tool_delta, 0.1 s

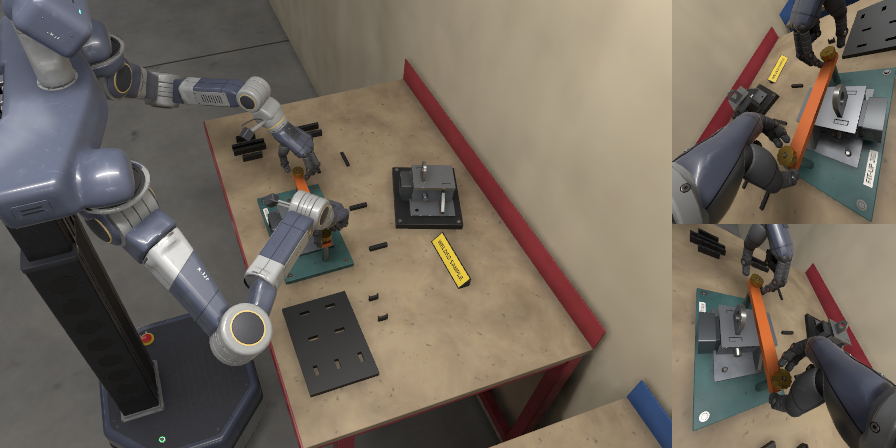R -31 1081 893, -1 100 -2, 36 2 93, 42, tips 15 18 125, 23 75 125, 6 75 125, -10 41 65, -21 39 59. L -104 1080 1110, 0 100 0, -93 0 37, 42, tips 15 -18 125, 24 -75 125, 6 -75 125, -10 -40 66, -21 -39 60. Base. Camera 1197, 0 76 65, 100 0 0

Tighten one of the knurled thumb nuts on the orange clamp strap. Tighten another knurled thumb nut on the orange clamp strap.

R499501499499500457499t500499500i500500500m500501500r500500500l500500500 L500500500500500457501t500500500i500500500m500500500r500500500l500500500 B500500500
